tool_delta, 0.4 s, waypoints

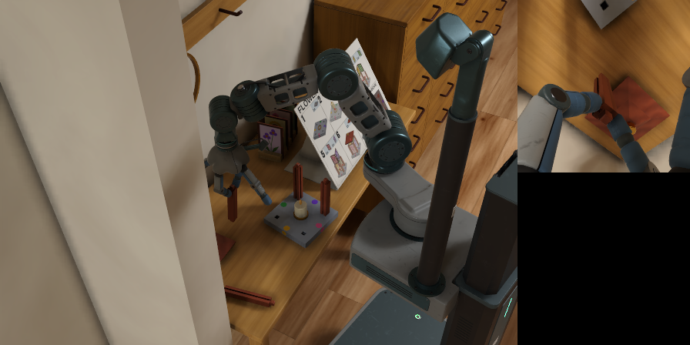R -143 1245 1221, 0 100 0, -54 0 -84, 15, tips 0 -16 157, 117 0 144, 0 18 156, -117 0 144. Base. Camera 2224, -4 70 72, 100 6 0

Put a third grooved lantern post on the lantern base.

R599479485500500512485t500507497i489500508m500490495r511500508 B500500500
